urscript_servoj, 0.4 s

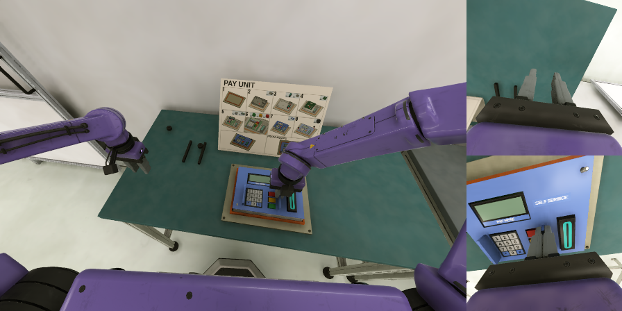R joints 140 16 26 126 113 39 58, 384 -146 65, 0 0 -100, -10 -100 0, 5. L joints 148 66 22 118 -53 -83 55, 431 339 118, 0 0 -100, 10 100 0, 33. Torso joints 787. Base. Camera 123 4 634, 59 3 -81, 5 -100 0
servoj([2.4446, 0.2787, 0.4473, 2.2044, 1.9733, 0.6856, 1.0209]) # right
rq_move(241) # right
servoj([2.5756, 1.1490, 0.3835, 2.0612, -0.9333, -1.4466, 0.9648]) # left
rq_move(166) # left
set_torso([0.787])
set_base([0.000, 0.000, 0.0000])

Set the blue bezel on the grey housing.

servoj([2.4367, 0.2801, 0.4483, 2.2009, 1.9763, 0.6895, 1.0148]) # right
rq_move(200) # right
set_base([0.000, 0.000, 0.0004])
